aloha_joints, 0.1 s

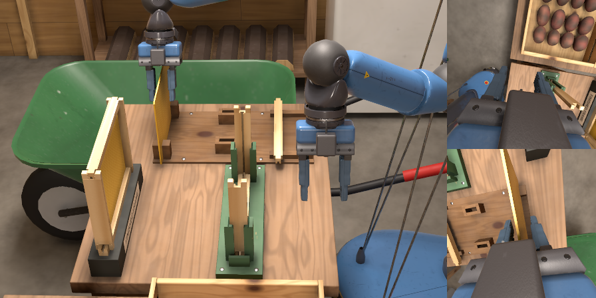R joints 4 42 42 20 -80 -79, 684 -182 120, 10 33 -94, 95 -30 -1, 36. L joints 12 12 110 -18 -112 52, 495 372 225, 10 32 -94, 95 -30 -1, 56. Torso joints 806. Base. Camera 868 1287 1052, -17 -78 -60, -97 24 -4
[0.213, 0.216, 1.919, -0.320, -1.947, 0.906, 0.59, 0.069, 0.736, 0.733, 0.349, -1.398, -1.381, 0.38, 0.806, 0.000, 0.000, 0.000]

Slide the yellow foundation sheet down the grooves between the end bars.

[0.212, 0.216, 1.918, -0.320, -1.947, 0.906, 0.59, 0.070, 0.734, 0.738, 0.349, -1.402, -1.381, 0.00, 0.806, 0.000, 0.000, 0.000]
